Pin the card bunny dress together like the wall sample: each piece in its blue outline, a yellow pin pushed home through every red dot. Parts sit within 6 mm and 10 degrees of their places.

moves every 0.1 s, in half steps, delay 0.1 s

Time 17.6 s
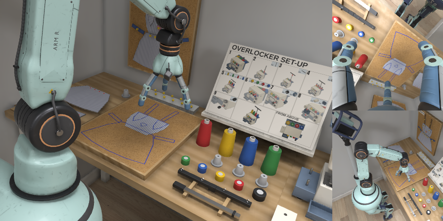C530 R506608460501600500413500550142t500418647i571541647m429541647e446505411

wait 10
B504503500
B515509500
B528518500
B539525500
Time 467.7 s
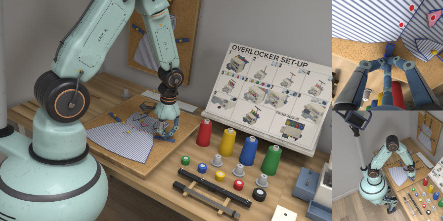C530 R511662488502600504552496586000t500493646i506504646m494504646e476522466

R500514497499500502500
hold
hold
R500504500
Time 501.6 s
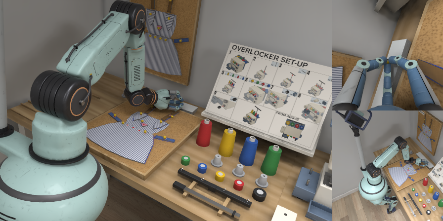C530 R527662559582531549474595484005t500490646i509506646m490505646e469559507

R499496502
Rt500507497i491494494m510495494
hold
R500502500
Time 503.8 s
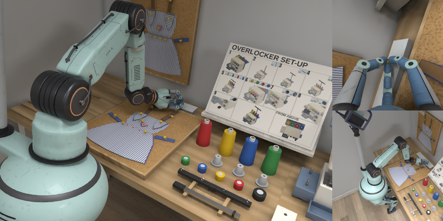C530 R528662559582531549474595484005t500490646i510505646m490505646e469559507

hold
R500502500
hold
R500502500
hold
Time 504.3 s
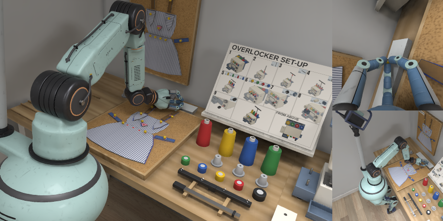C530 R528662559582531549474595484005t500490646i510505646m490505646e469559507

R500502500
hold
R500502500
R500504500
hold
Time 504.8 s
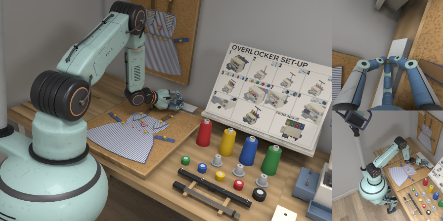C530 R528663559582530549474595484005t500490646i510505646m490505646e469560507

R500504500
hold
R500502500
hold
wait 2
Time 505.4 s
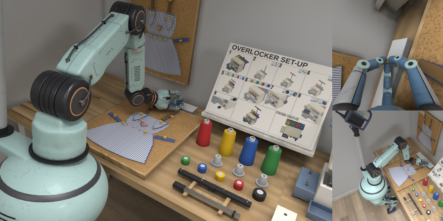C530 R528663559582531549474595484005t500490646i510505646m490505646e469560507

Rt500508496i491496495m509496495
hold
R500500500
hold
R500502500
R500500500
R501498498
hold
R499498502
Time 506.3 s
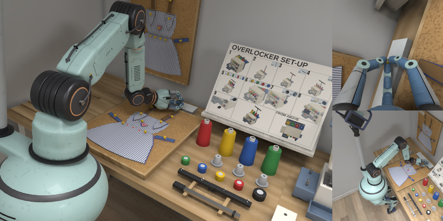C530 R528662559582531548474595484005t500490646i510505646m490505646e469559507

R496496502
hold
R499500502
hold
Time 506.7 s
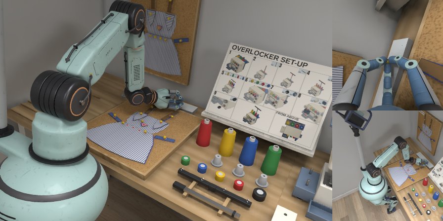C530 R527662560582531549474595484005t500490646i510505646m490505646e468559507

R500502500
hold
R501502498
R500502500
R500502500
hold
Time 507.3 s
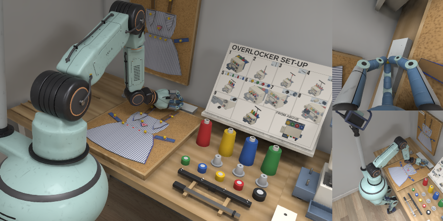C530 R527662560582531549474595484005t500490646i510505646m490505646e468559507

R503502500
R503500502
R503498502
R503498500
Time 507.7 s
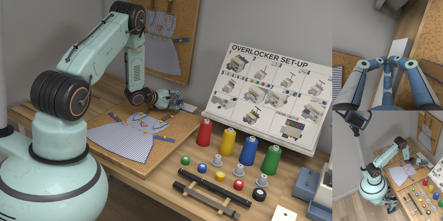C530 R528662560582531549474595484005t500490646i510505646m490505646e469559507

R502496497
hold
hold
R500502500
